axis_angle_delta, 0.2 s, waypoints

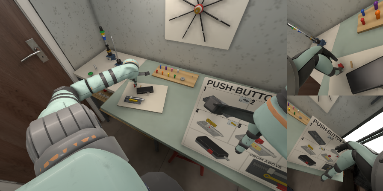R 342 31 294, 0 0 -100, 100 0 0, 81, tips 13 -10 103, 18 89 104, 3 90 105. L 390 579 42, 0 0 -100, -41 -91 0, 15, tips 13 -20 104, 13 -59 105, 5 -37 63. Camera 119 66 566, 35 56 -75, 77 -63 -11

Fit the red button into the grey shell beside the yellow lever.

right position: 0.0 0.0 0.0; rotation: 0.76 -0.64 0.07 0.1
left position: 0.0 0.0 -0.9; rotation: 0.79 -0.27 -0.56 0.2; gripper: 1.5; thumb: 0.0 0.0 0.0; index: 0.0 0.0 0.0; middle: 0.1 0.1 -0.1
